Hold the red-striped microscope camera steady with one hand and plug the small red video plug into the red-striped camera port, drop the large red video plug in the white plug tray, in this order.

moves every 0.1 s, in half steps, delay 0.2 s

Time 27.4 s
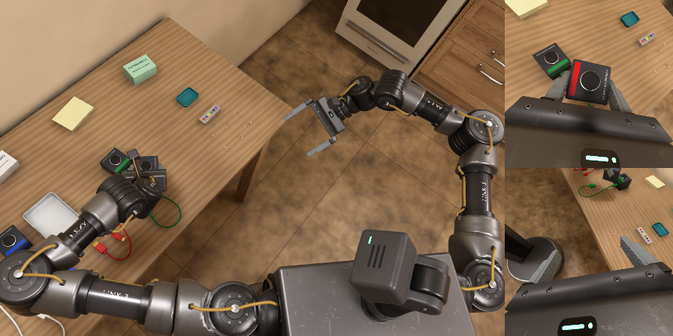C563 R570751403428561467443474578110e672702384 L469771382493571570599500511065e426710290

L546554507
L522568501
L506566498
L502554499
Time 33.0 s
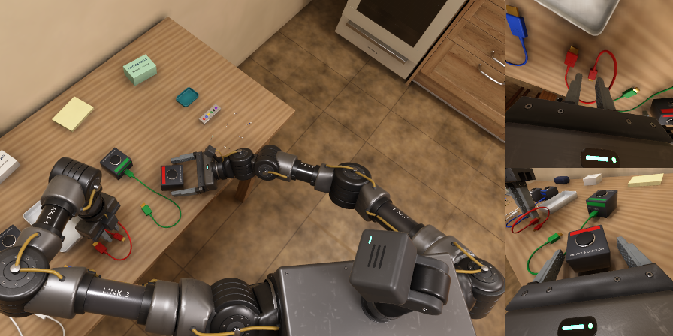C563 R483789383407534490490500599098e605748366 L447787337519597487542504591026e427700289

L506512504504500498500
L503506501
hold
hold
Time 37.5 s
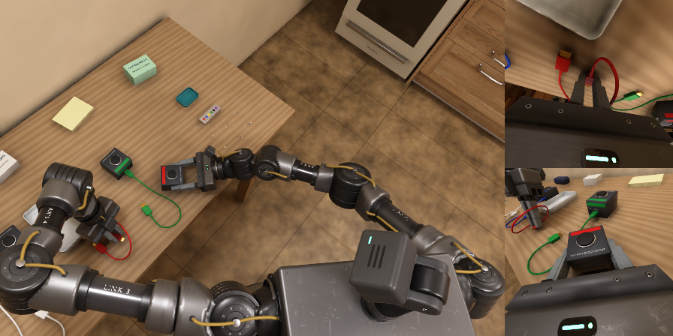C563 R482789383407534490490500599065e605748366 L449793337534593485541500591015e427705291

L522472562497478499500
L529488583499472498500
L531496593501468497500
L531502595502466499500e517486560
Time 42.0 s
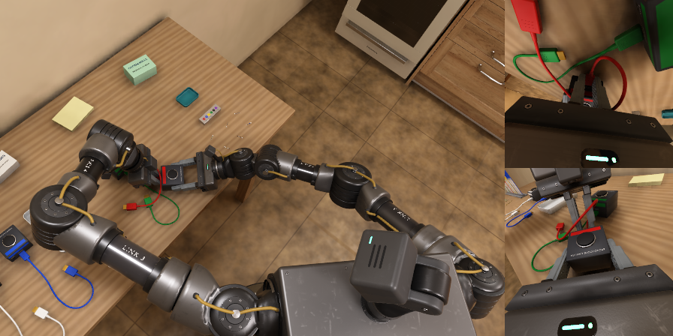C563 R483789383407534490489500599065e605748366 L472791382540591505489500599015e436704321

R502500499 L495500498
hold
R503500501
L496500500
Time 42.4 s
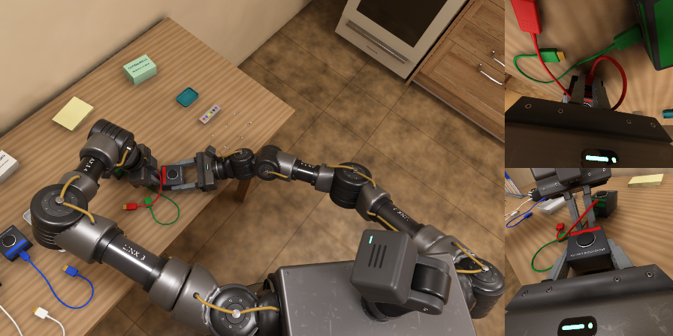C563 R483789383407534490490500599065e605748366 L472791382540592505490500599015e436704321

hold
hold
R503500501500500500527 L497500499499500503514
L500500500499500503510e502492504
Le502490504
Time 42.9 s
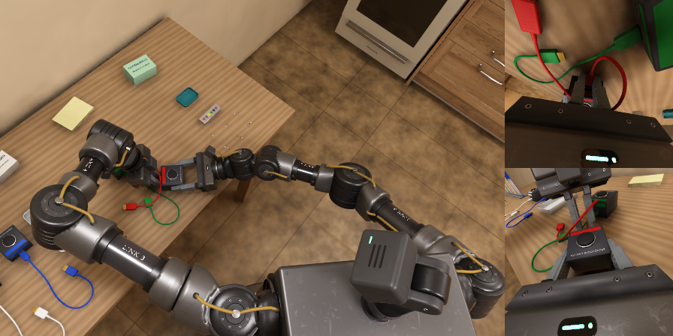C563 R483789383407534490490500599065e605748366 L472791382540592505490500599015e436704321

hold
hold
R499500498
hold
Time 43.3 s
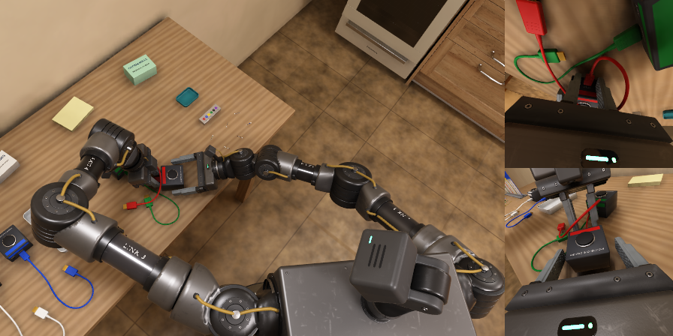C563 R483789383407534490490500599092e605748366 L472791382539592504490500599029e436703321

hold
hold
hold
hold
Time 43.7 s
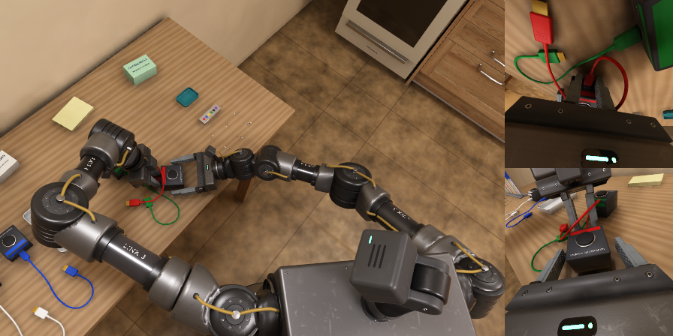C563 R483789383407534490490500599092e605748366 L472791382539592504490500599025e436703321

hold
hold
R513492501 L497488499
R529480503 L493472499
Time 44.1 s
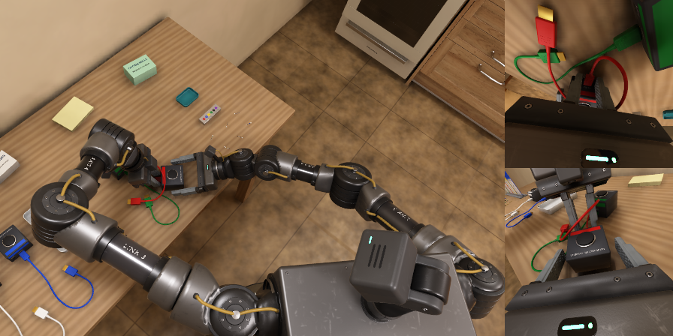C563 R483789383407534490490500599092e605748366 L472791382539592504490500599025e436703321

R555466507 L488448498
R580454510 L487428499
R602452516 L487416499499500503500
R618458518 L490418498499500509500
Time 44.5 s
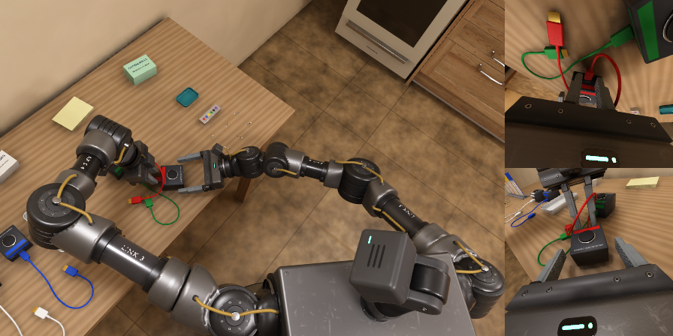C563 R489785384407534491490500599092e611748370 L470785381539592504490500599025e436701320

R626464521 L506440500499500522500
R629468522 L522462501496500536500
R629470522 L542484506493500551500e550444568
R621472521 L553494508493500560509e576430592
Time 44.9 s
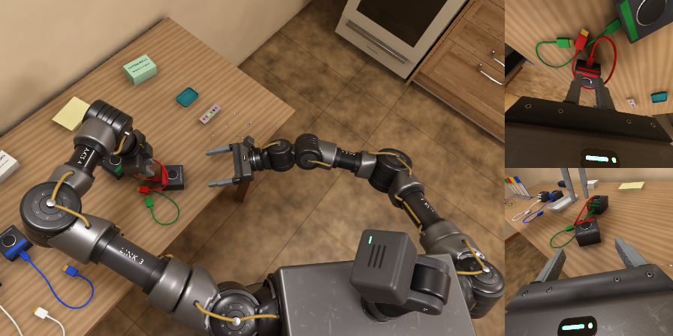C563 R511777387407534491490499600092e634746378 L469771381531595504489499599025e436694318

R596478516 L557498506493500566500e602422609
R566484511 L556496505495500565521e626422614
R532492504 L554496504494500563500e653426616
L550496505493500560518e674436609
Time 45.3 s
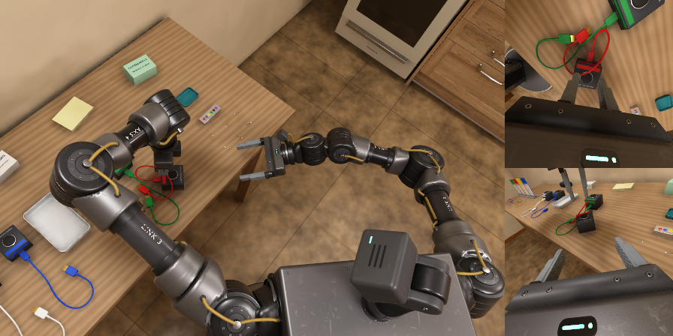C563 R532772391406534491490500600092e657743381 L479770383492600499489500599041e448682333

L541500504493500551500e665458589
L530506505495500539532e637478564
L515510500497500523500e583496537
L504510498e538504519
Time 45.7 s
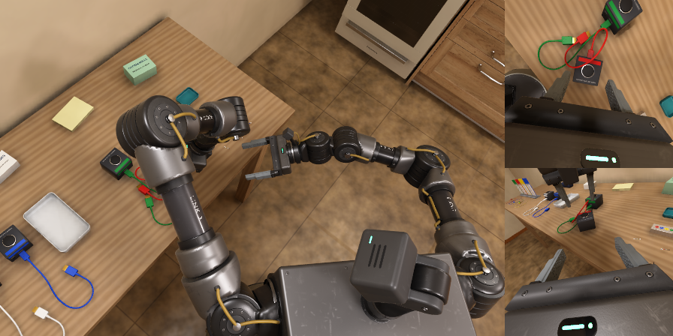C563 R535771391406534490490500599092e660742381 L488770383457590496490500599073e479670354

L497508499499500503500
hold
hold
hold
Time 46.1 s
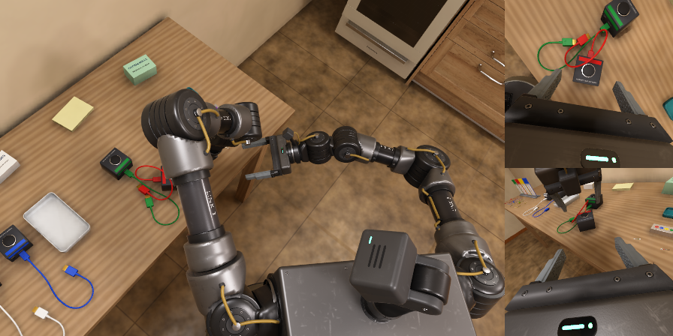C563 R535771391407534490490500599092e660742381 L489771384450587495489500599096e489670359

hold
L499510498
L499522498
L497542499
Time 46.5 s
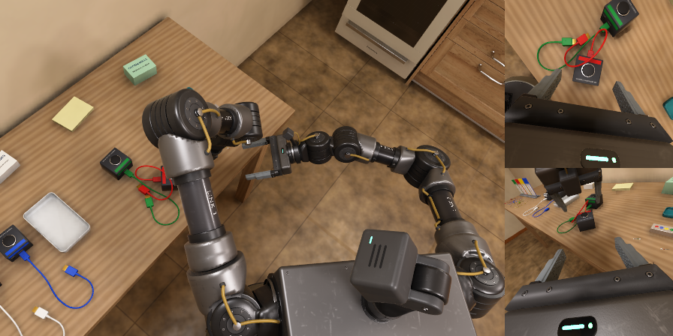C563 R535771391406534490490500599092e660742380 L489771384450586495490500599096e490670359

L496556502
L496564500
L493560499
R500500500 L490548498
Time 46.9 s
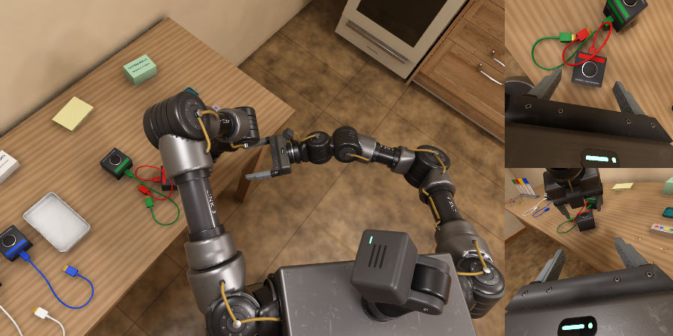C563 R535771391406534490490500599092e660742380 L488780384450587494489500599096e489675361

L490536498
L493522499
L495514498
hold
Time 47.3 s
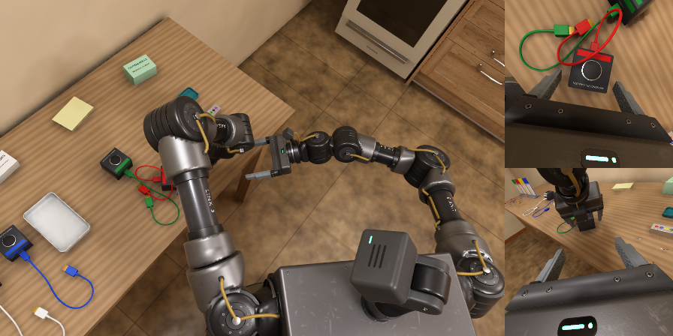C563 R535771391407534490490500599092e660742381 L487788383450586494489500599096e489683364

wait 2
L500500500500500500460
L500500500500500500460
L500500500500500500460
L500498500
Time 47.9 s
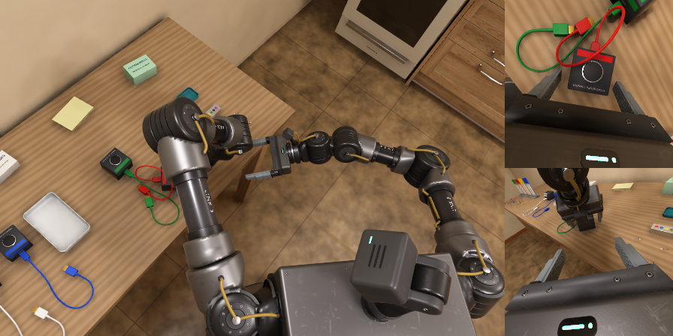C563 R535771391407534490490500599092e660742380 L486790383450587495490500599096e488684364

L500498500500500500460
L500498500500500500460
L500498500500500500490
L500498500500500500490
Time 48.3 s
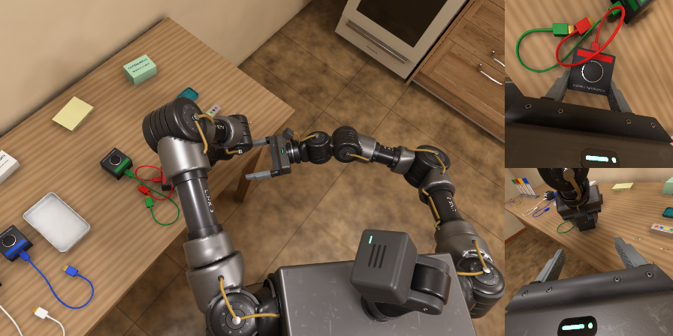C563 R535771391407534490490500599092e660742381 L486790383450587495490500599065e488684364

L500500500500500500490
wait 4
L499490498
L497478499
L494456496e496464486
L491442493500498500500e493448479
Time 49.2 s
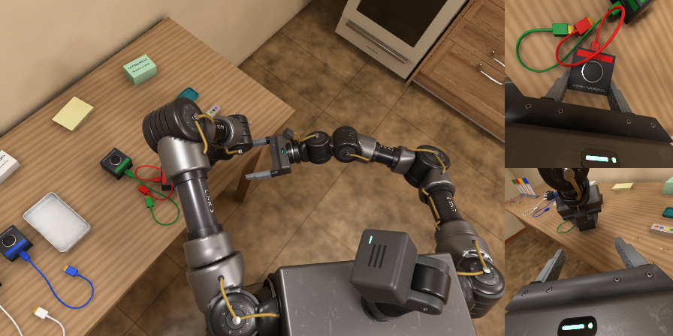C563 R535771391407534490490500599092e660742381 L486790383450587495490500599065e488684364

L480442484e480452474
L467454473501496502500
L450476458501494502500
L437492448500492500500
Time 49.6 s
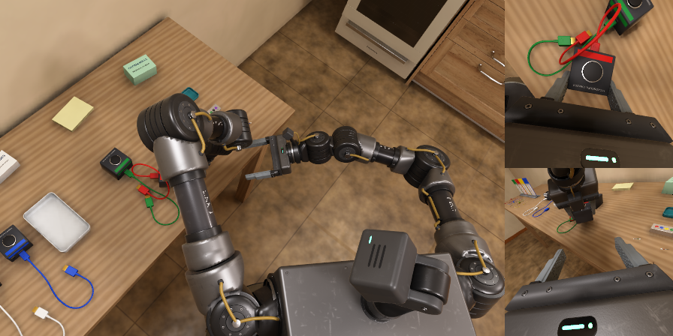C563 R535771391406534490490500599092e660742381 L484780382451587494489500599065e486676360

L430500443498490501500
L429502441498490501500
L431504440498490501500e436502457
L432504442500492500500
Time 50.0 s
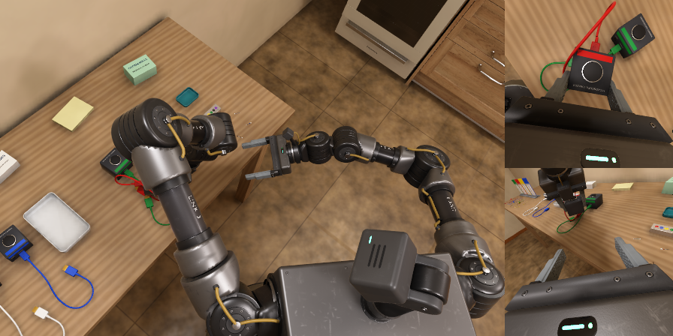C563 R535771391407534490490500599092e660742381 L473778373451587492484500599065e475674353

L435504443501492502500
L438504446501492502500e433516448
L452502459500494500500e445518456
L469500472500494500500e463514468
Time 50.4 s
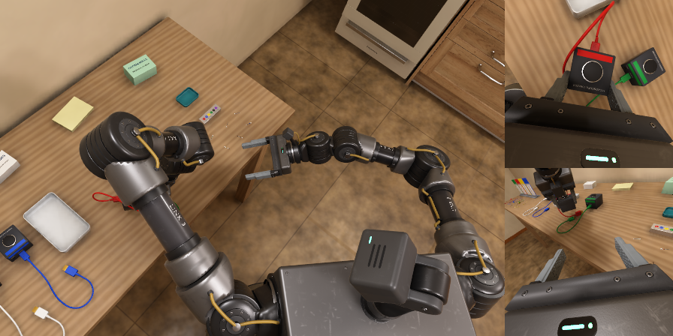C563 R535771391407534490490500599092e660742381 L460779362451587489479500598065e462674344

L486500487
hold
hold
hold
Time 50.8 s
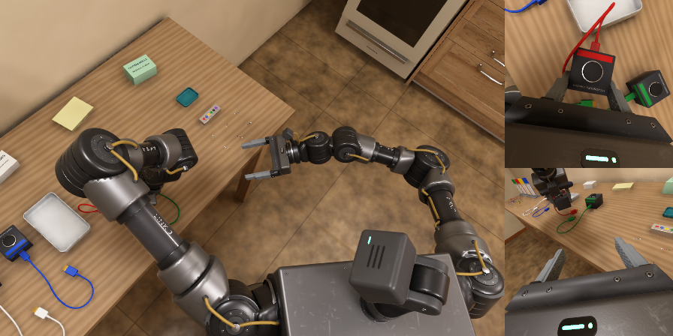C563 R534771391407534490490500599092e660743381 L453779356452587488475500597065e454677338

L500498500
L494498502500506500500
L488498507498512501500
L471498514500524500500
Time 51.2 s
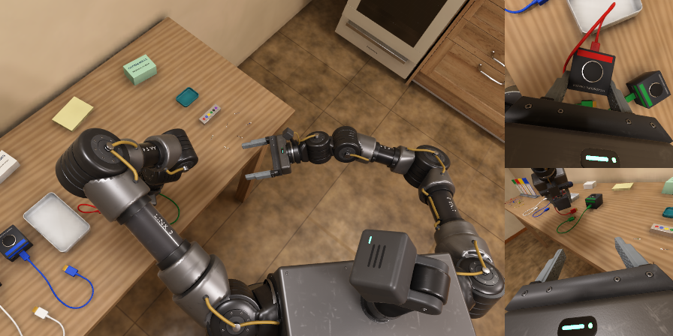C563 R535771391407534490490500599092e660743381 L453779356452587488475500597065e454677338

L455500523501538502500
L441502529501542502500
L433502537501538502500
L430500545500528500500
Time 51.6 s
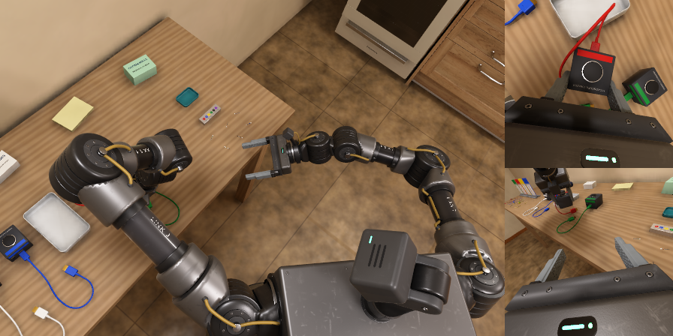C563 R535771391406534490490500599092e660743381 L448779359450587495489500599065e450678334

L430498551e469526467
L433500552e478534483
L438506548501496502500e488532498
L444512543503488501500e500532515
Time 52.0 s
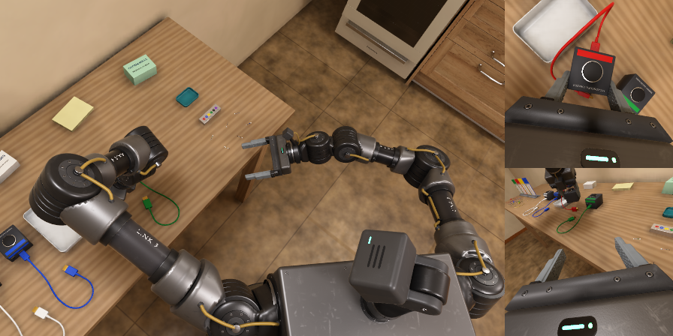C563 R535771391407534490490500599092e660742381 L435780366451587504509501600065e443682326

L456518536503480501500e506534526
L468518527501476502500e511534530
L479516517501480502500e512526528
L489508511501488502500e510512518
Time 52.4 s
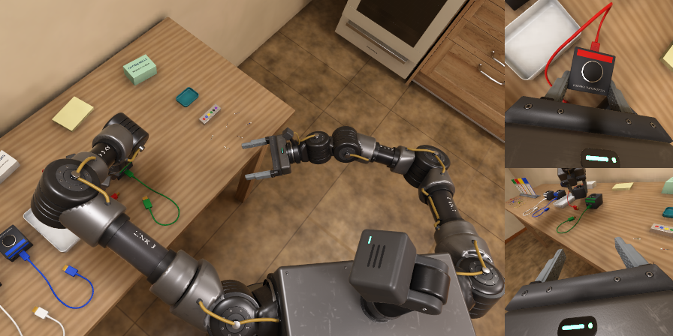C563 R535771391407534490490500599092e660742381 L424782375450587501503500600065e442688327

L497502503500494500500e506502508
L500498500
hold
hold
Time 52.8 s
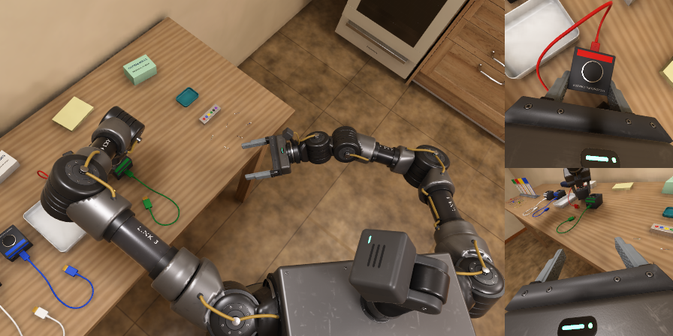C563 R535771391407534490490500599092e660743381 L421785377450586496493500600065e444692331

hold
hold
hold
hold
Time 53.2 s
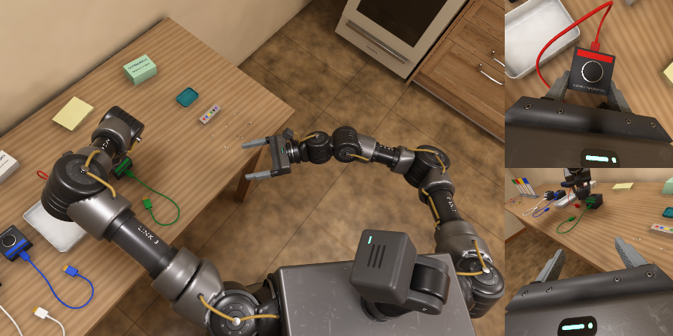C563 R535771391407534490490500599092e660742381 L421785377450587496492500600065e444692331

hold
hold
hold
hold
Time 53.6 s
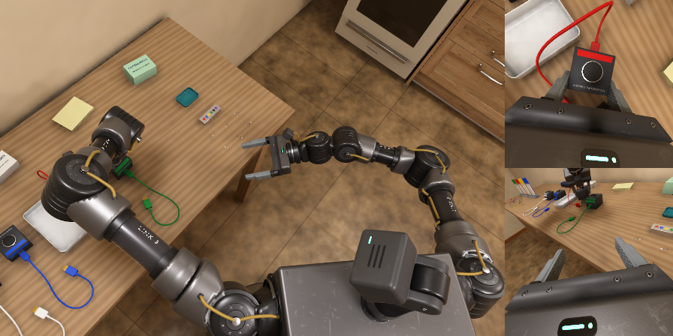C563 R535771391407534490490500599092e660743381 L421785377450587496492500600065e444692331

hold
L498504501
L495510504501496502500
L493518505
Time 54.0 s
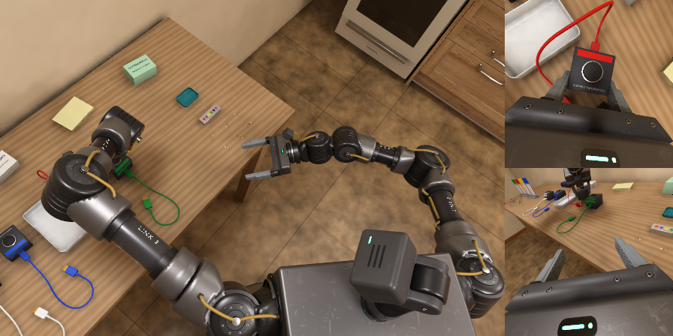C563 R535771391407534490490500599092e660743381 L421785377450587496492500600065e444692331

L494520507500494500500
L495518504
L499512503
hold
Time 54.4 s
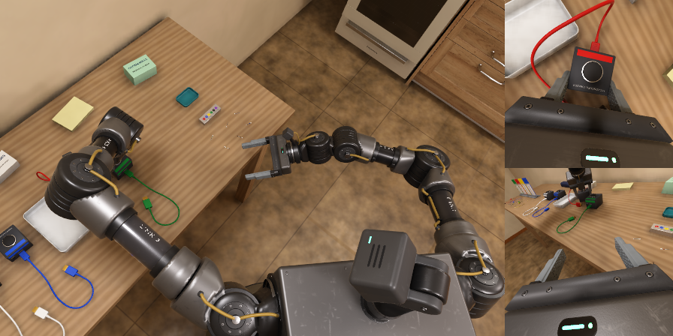C563 R535771391407534490490500599092e660743381 L420788378450587494489500599065e445694333

L500500500500500500523
hold
hold
hold
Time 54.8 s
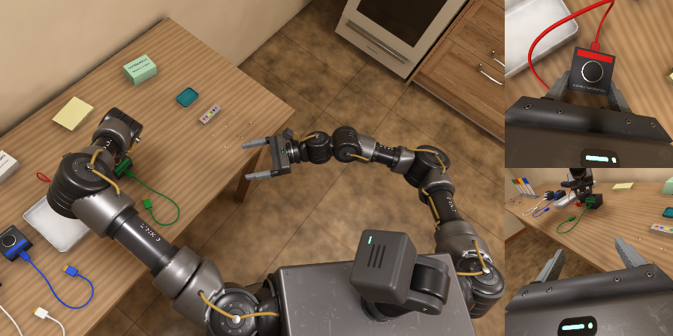C563 R535771391407534490490500599092e660742381 L420790378451587494489500599066e445695334

hold
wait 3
L502488499
L504472498
L506446500
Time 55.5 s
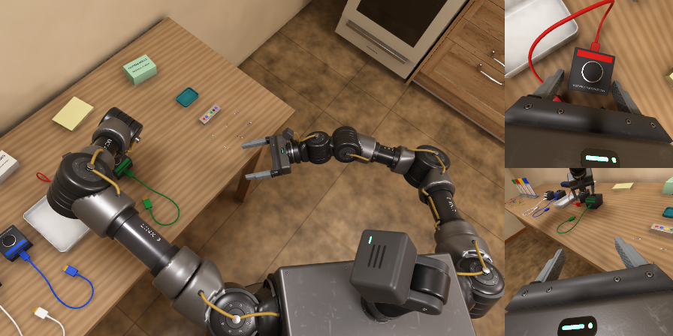C563 R535771391407534490490500599092e660743381 L420790378450587494489501599088e445695334

L506430500500502500500
L508428499500514500500
L507442497497528499500e487460464
L508466494497548497500
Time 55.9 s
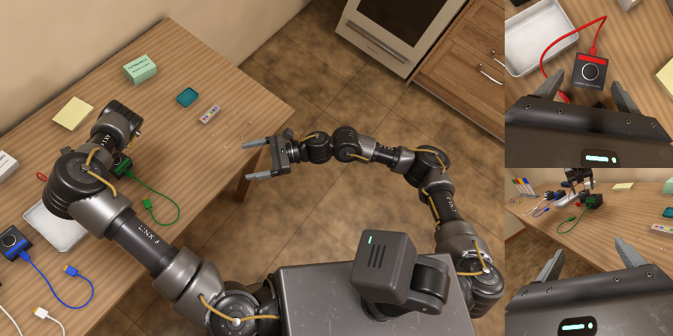C563 R535771391406534490490500599092e660743381 L421779378450587495490500600088e444691332

L508486492495562498500
L509498490495572498500
L509502490494574496493e452528412
L509502490494574496500e452544405
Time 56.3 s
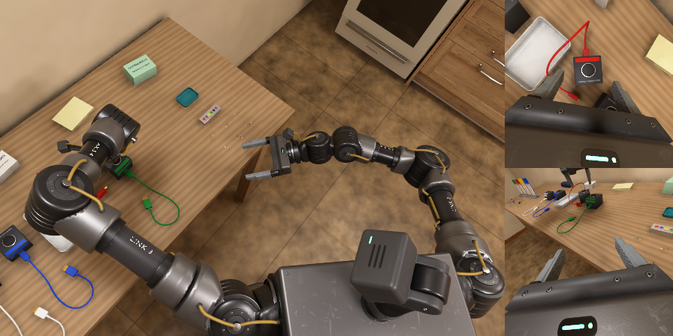C563 R535771391406534490490500599092e660743381 L423773377452587509523503597088e440685322

L509502490494574496486e457552408
L511502489495574498500e464550409
L512502486495574498493e471550417
L513502486494574496500
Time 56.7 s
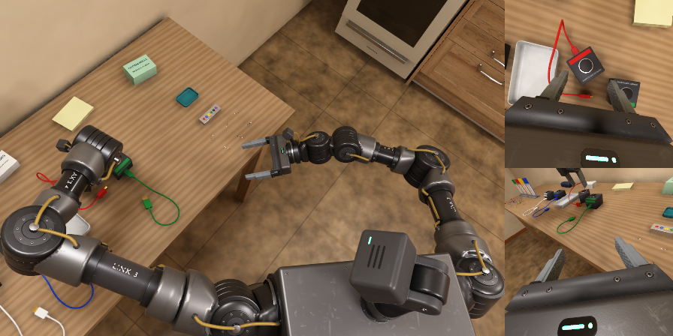C563 R535771391407534490490500599092e660743381 L424774375463589526566505575074e431692305

L513502486494574496493
L513504486494576496500
L513502486494574496493
L513502484494574496500
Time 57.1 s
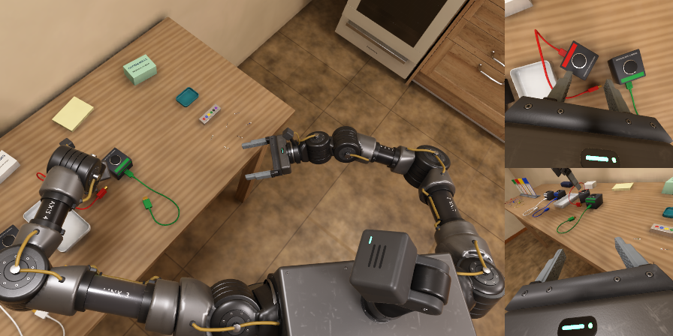C563 R535771391407534490490500599092e660742380 L427774373481591537594506535060e427700291

L515502483494574496493
L514502481495576498500
L515502479495578498493
L513504479494572496500
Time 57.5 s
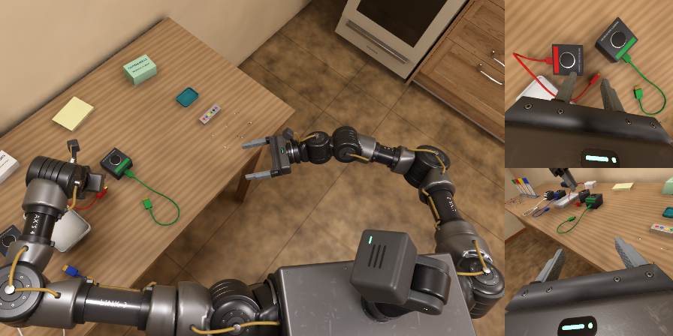C563 R535771391407534490490500599092e660742380 L429775370502593537599504486046e426704284

L512506482494564496493
L508514488495546498500
L505520491497528499490
L503518497
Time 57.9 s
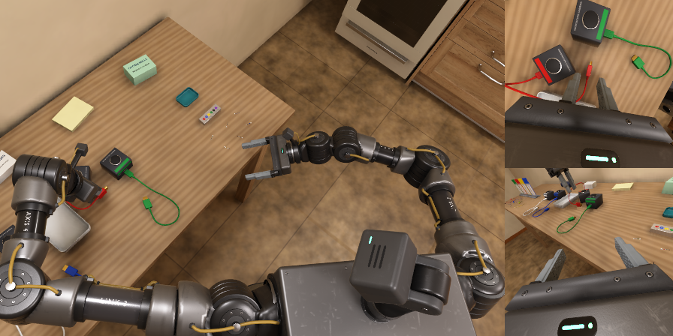C563 R535771391407534490490500599092e660742380 L432776366519594529583501444032e426704285

L501514497500504500500
hold
hold
hold
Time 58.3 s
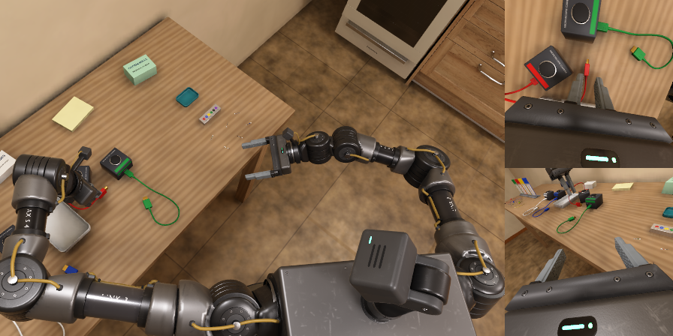C563 R535771391407534490490500599092e660742381 L432779365522594527578500437022e426704287

L501504502500496500500
L502510504500490500500
L503524507500486500500
L504534509500484500500
L502544510500488500500
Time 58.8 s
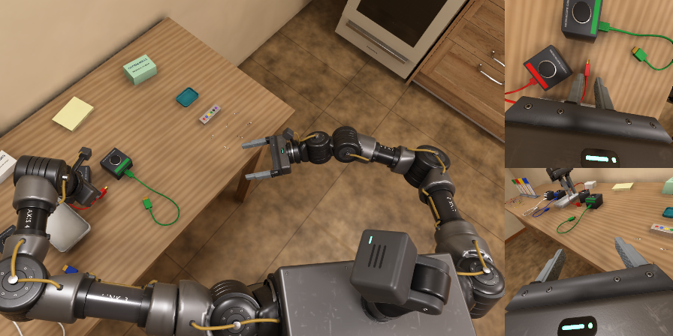C563 R535771391407534490490500599092e660742381 L432780366521594527580500439022e426704287

L504548509500492500500
L503544507
L502534504
L501522502
